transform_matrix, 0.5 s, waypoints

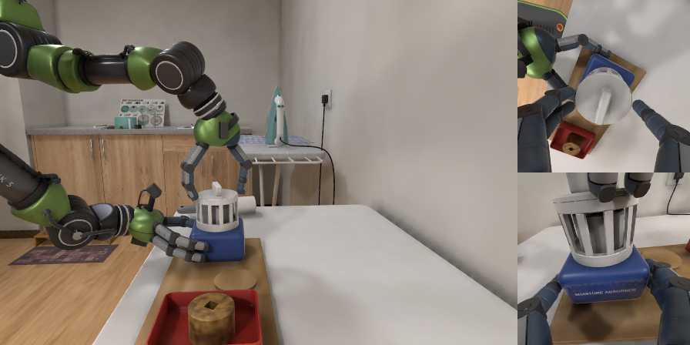R 505 -32 782, 93 -24 -29, -25 -97 0, 106, tips 0 -61 145, 12 62 147, -12 62 147. L 537 -40 883, -3 -1 -100, 99 13 -3, 82, tips 0 50 145, 12 -49 147, -12 -49 147. Base. Camera 428 -627 1028, 31 93 -19, 95 -32 0
right matrix: 0.282 -0.248 0.927 0.505 -0.073 -0.969 -0.237 -0.032 0.956 -0.001 -0.292 0.782; gripper: 0.106; thumb: 0.000 -0.061 0.145; index: 0.012 0.062 0.147; middle: -0.012 0.062 0.147
left matrix: -0.129 0.991 -0.030 0.537 0.992 0.128 -0.008 -0.040 -0.004 -0.031 -1.000 0.883; gripper: 0.082; thumb: 0.000 0.050 0.145; index: 0.012 -0.049 0.147; middle: -0.012 -0.049 0.147
base: 0.000 0.000 0.000

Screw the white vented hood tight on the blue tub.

right matrix: 0.285 -0.247 0.926 0.432 -0.072 -0.969 -0.236 -0.014 0.956 0.000 -0.294 0.821; gripper: 0.126; thumb: 0.000 -0.075 0.145; index: 0.012 0.073 0.147; middle: -0.012 0.073 0.147
left matrix: -0.127 0.991 -0.031 0.536 0.992 0.127 -0.008 -0.040 -0.004 -0.032 -0.999 0.970; gripper: 0.110; thumb: 0.000 0.064 0.145; index: 0.012 -0.064 0.147; middle: -0.012 -0.064 0.147
